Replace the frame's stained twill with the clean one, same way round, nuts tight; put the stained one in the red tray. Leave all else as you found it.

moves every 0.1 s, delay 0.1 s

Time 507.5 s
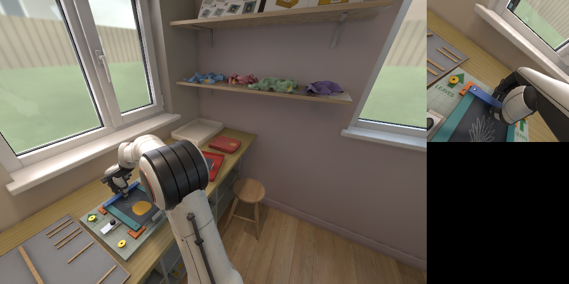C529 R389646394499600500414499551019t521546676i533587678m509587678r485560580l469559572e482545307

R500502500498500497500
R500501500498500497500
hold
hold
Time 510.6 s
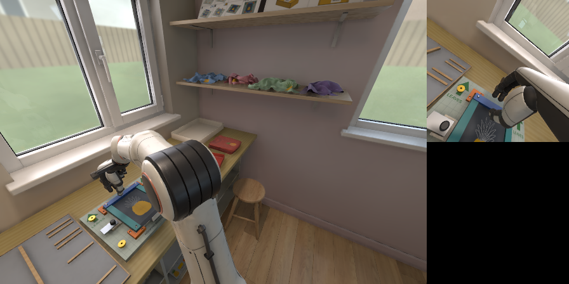C529 R389634384496600500415497552032t521540676i533593678m509593677r486558594l470556584e487541300

R500500448
R500499449500500501500
R500499449
R501499448
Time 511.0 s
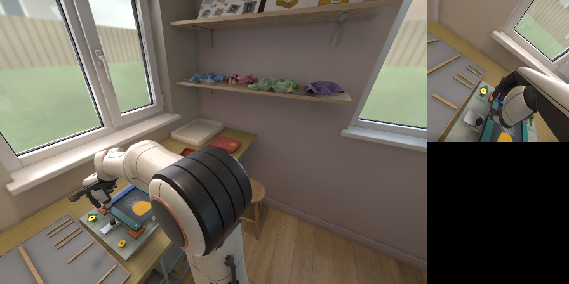C529 R389634361495600501415495552031t521540676i533593678m509593677r486558594l470556584e495537287

R500499448499500501500
R500499447
R500499448500499501500
R500499448
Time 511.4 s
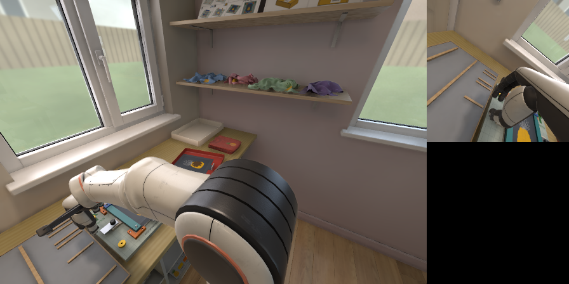C529 R388634339493600501415493553031t521540676i533593678m509593677r486558594l470556584e505535277

R500499449499500501500
R500500449
R500500448499500501500
R500500448
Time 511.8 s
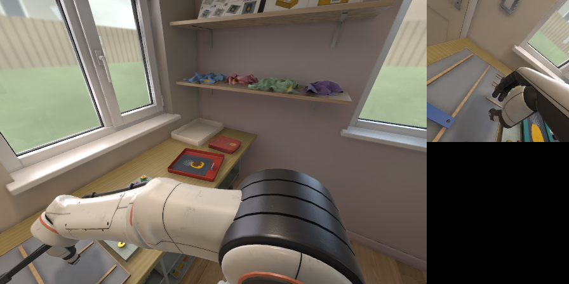C529 R388634313491600503415491553031t521540676i533593678m509593677r486558594l470556584e517536273

R500500448
R500501448499500501500
R500501449
R500508457499499501500
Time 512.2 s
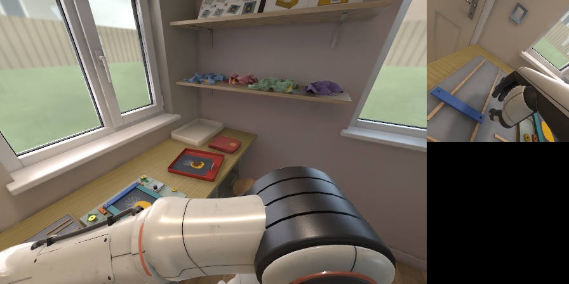C529 R388634291489599503416489553031t521540676i533593678m509593677r486558594l470556584e521536276

R500520473499499502500
R501528487499500502500
R502528496499500502500
R502521500
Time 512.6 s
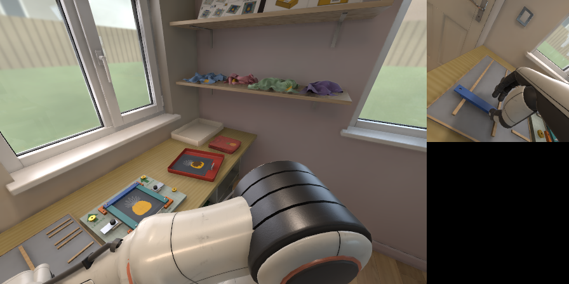C529 R388643283486599504416486553031t521540676i533593678m509593677r486558594l470556584e518536277

R501510501500500501500
hold
hold
R501500500
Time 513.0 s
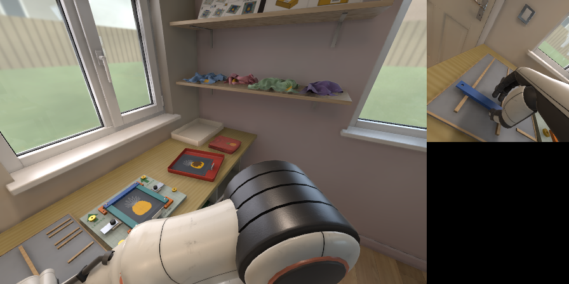C529 R388647283485599504416485552031t521540676i533593678m509593677r486558594l470556584e516536277

hold
R501504501
R501512501
R501514501
R501508500
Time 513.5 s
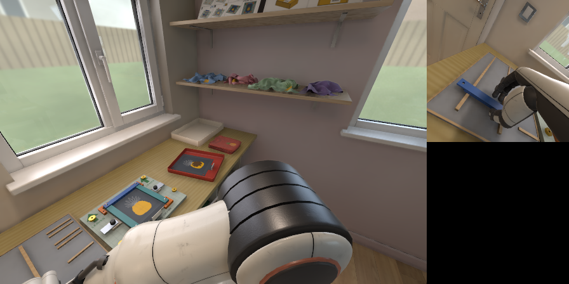C529 R388650283485599504416485552031t521540676i533593678m509593677r486558594l470556584e514535277

hold
hold
R500499501
hold
R500499501
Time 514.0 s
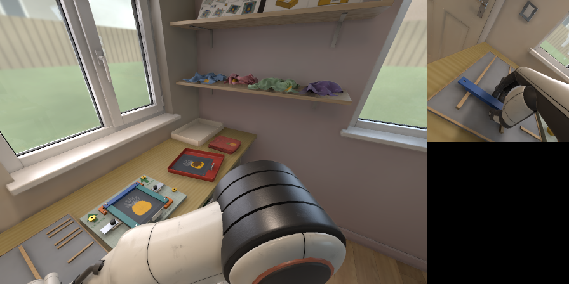C529 R388651283485599504416485552031t521540676i534593678m509593677r486558594l470556584e513535277

R500499502
hold
hold
hold
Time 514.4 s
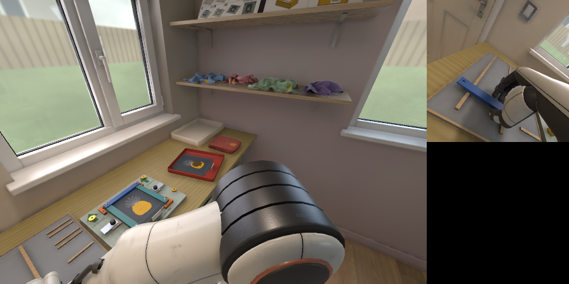C529 R387651283485599504416485552031t521540676i534593678m509593677r486558594l470556584e512535277

Rt500504500i500496500m500496500
Rt500509500i500491500m500490500
Rt500502500i500499500m500499500
Rt501507498i499498499m500498499r500500497l500500498
Rt502516495i499495498m500495497r500500496l500500496
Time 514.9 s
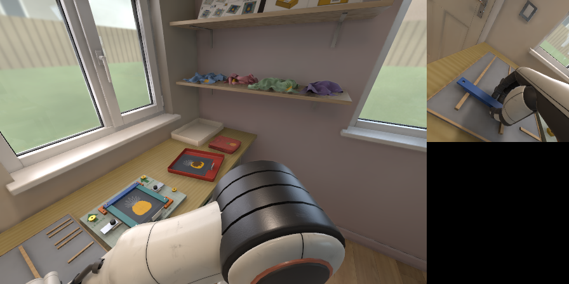C529 R387651283485599504416485552024t521544677i534589678m509589678r486558594l470556584e512535277

Rt502520494i499490497m500491496r500500496l501501496
Rr500500496l501501496
Ri498489497m499490497r500500496l501501497
Rt501518495r500501496l501501497
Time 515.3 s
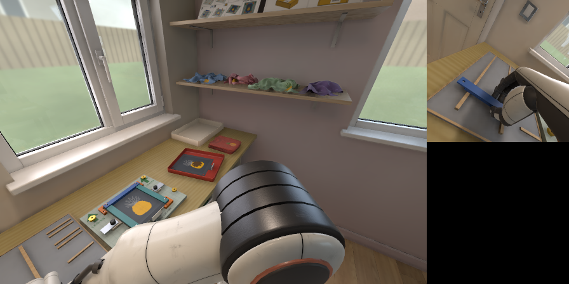C529 R387651283485599504416485552020t522547676i534588677m509588677r486557588l470557579e512535277

Rm499491497r500501496l500501497
R500496501t501519494r500501496l500501497
R500489501
R501480502i499491497r500501496l500501497
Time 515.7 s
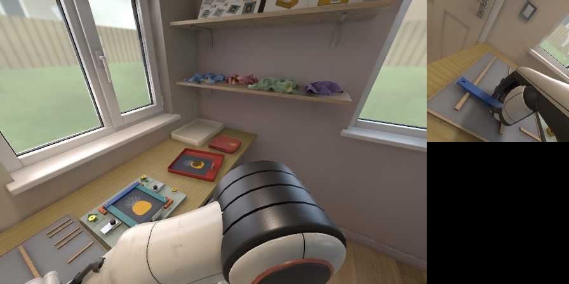C529 R387649283485599504416485552020t521546676i533587678m509587677r486558583l470558575e514535277

R502470504
R506469513
R513480530r499502498l500501499
R519492544
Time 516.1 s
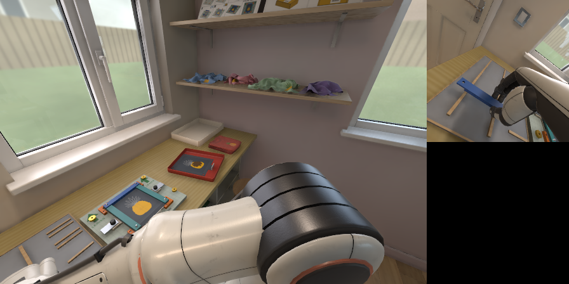C529 R390639290485599504416485552020t521546676i533587677m509587677r486559580l469559573e523537276

R520497549500500500500
R520498548501500500500
R520499546
R520499544502500500500
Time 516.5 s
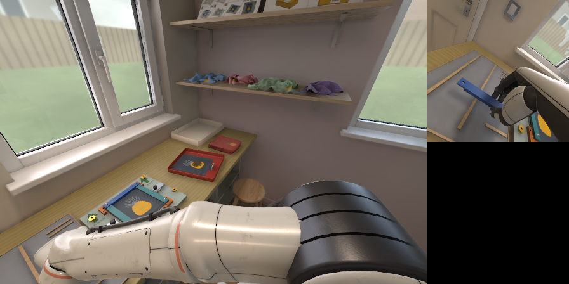C529 R398638308485599503416486552020t521546676i533587677m509587677r486561579l469560572e529538271

R519499539
R518499535
R519499534501500499500
R520500535
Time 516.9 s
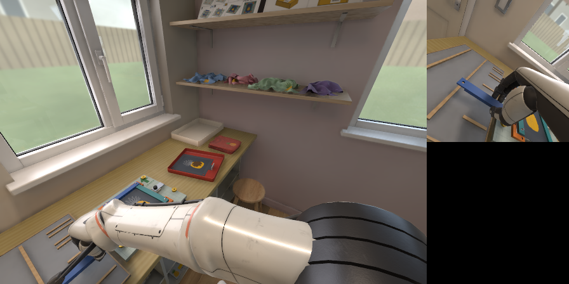C529 R405638324485599504416485552020t521546676i533587677m509587677r486561579l469560572e529539265

R519499535502500499500
R521500535
R524500537
R526501540501500499500
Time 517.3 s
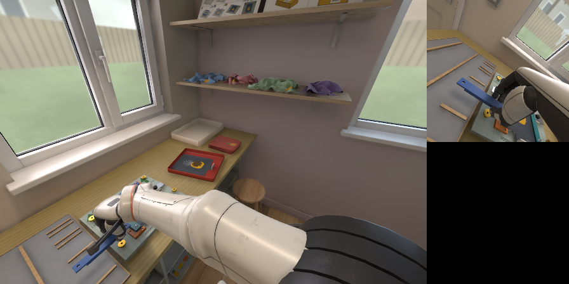C529 R414638339486599505415485551020t521546676i533587677m509587677r486561579l469560572e525538261

R527501543
R529500544
R530500544501500499500
R529500543502500499500
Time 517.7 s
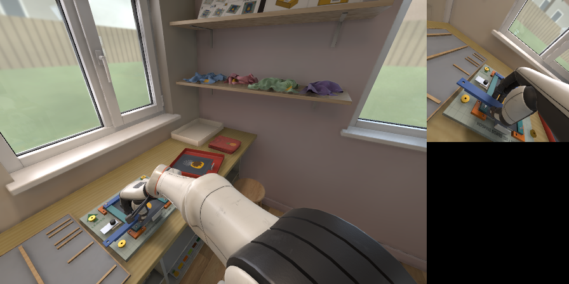C529 R428638360486599506415485551020t521546676i533587677m509587677r486561579l469560572e514536264

R528501541
R524504535
R516511523
R508514511501500499500
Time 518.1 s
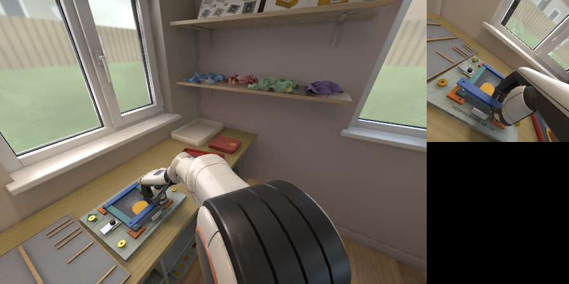C529 R437639375486599507415484550020t521546676i533587677m509587677r486561579l469560572e509535270

R503508503
R500502500501500499500
R500499499
hold
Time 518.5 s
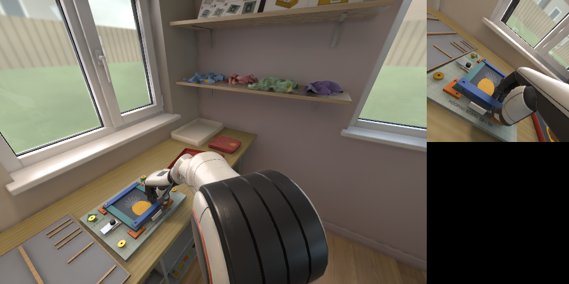C529 R438643376487599508415485550020t521546676i533587677m509587677r486561579l469560572e508535274

R500500499
R499502498
R498504498
R498504499
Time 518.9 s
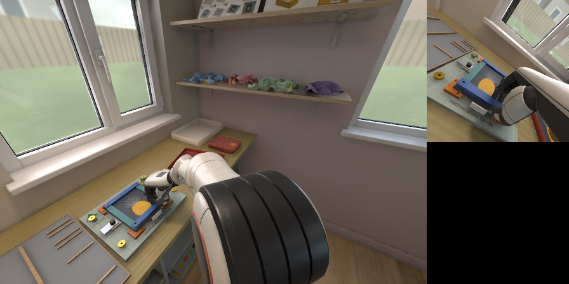C529 R438643376487599508415485550020t521546676i533587677m509587677r486561579l469560572e508535274

R499503500
R499503501
R500503501
R500503500
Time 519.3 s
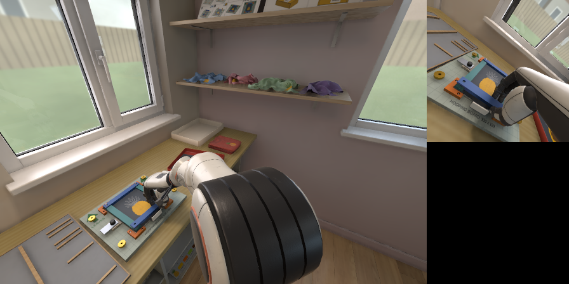C529 R437645376487599508415485550020t521546676i533587677m509587677r486561579l469560572e507535276

R501503499
R501503499
R500499500
R500499500
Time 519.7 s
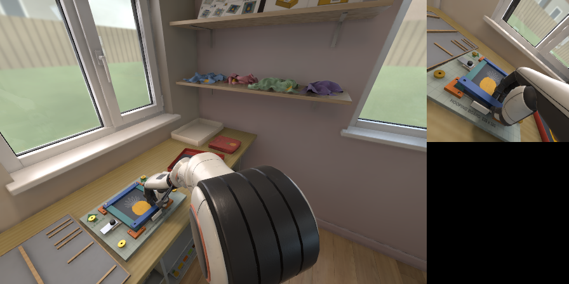C529 R437646376487599507415485550020t521547676i533588677m509587677r486561579l469560572e507535276

hold
hold
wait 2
R501500498500499499500
R501501497
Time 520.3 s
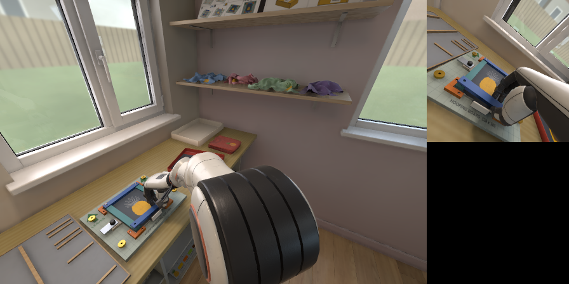C529 R437646376487599507415485550020t521547676i533588677m509588677r486561579l469560572e507535276

R501501498500498499500
hold
R501499501500500500500
R500499501500502500500
